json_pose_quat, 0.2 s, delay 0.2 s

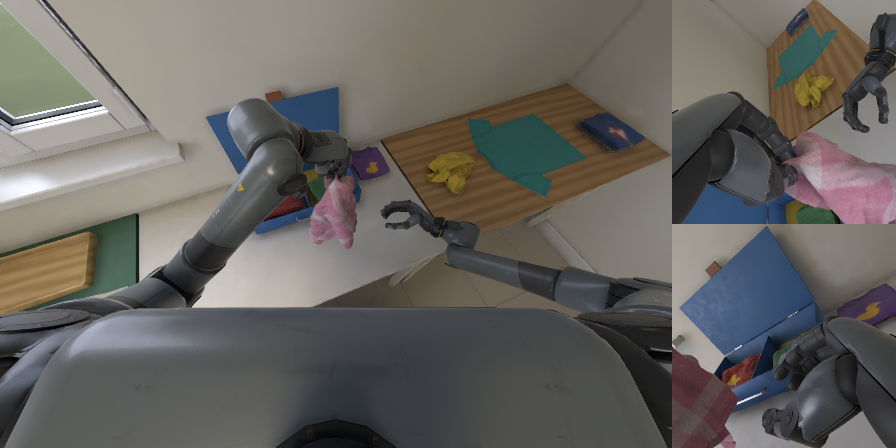R 452 -165 154, -14 95 -27, 99 15 0, 30, tips 17 24 123, 26 70 125, 6 70 125, -15 70 121. L 453 6 373, 19 -2 -98, -52 84 -12, 0, tips 18 -44 122, 24 -58 123, 6 -52 126, -13 -51 121. Base. Head 0 63. Camera 113 0 779, 45 0 -89, 0 -100 0
{"right": {"position": [0.452, -0.165, 0.154], "rotation": [0.456, -0.522, -0.604, -0.394], "gripper": 0.030, "thumb": [0.017, 0.024, 0.123], "index": [0.026, 0.070, 0.125], "middle": [0.006, 0.070, 0.125], "ring": [-0.015, 0.070, 0.121]}, "left": {"position": [0.453, 0.006, 0.373], "rotation": [0.090, -0.276, 0.956, -0.037], "gripper": 0.000, "thumb": [0.018, -0.044, 0.122], "index": [0.024, -0.058, 0.123], "middle": [0.006, -0.052, 0.126], "ring": [-0.013, -0.051, 0.121]}, "base": [0.000, 0.000, 0.000], "head": [-0.002, 1.099]}

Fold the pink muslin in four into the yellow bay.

{"right": {"position": [0.451, -0.156, 0.155], "rotation": [0.472, -0.500, -0.618, -0.381], "index": [0.025, 0.069, 0.125], "ring": [-0.014, 0.070, 0.121]}, "left": {"position": [0.456, 0.010, 0.372], "rotation": [0.078, -0.191, 0.978, -0.030], "thumb": [0.021, -0.067, 0.109], "index": [0.024, -0.046, 0.119], "middle": [0.006, -0.039, 0.119], "ring": [-0.013, -0.050, 0.121]}}
